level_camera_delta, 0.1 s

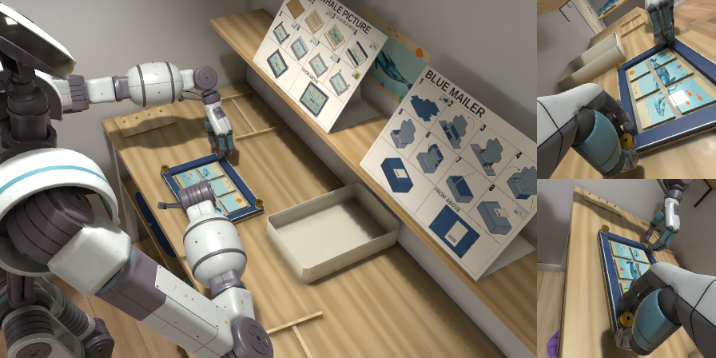R -140 1288 1165, 2 100 -1, 8 1 100, 31, tips 21 32 153, 34 84 155, 9 84 154. L -108 1285 1521, -1 100 0, -64 -1 77, 31, tips 21 -32 153, 34 -84 154, 9 -84 154. Base. Camera 1342, 4 68 73, 100 -5 0

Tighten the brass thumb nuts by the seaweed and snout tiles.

R503499501501455502501t500500500i500500500m500501500 L499500500499458498501t500500500i500499500m500499500 B500500500
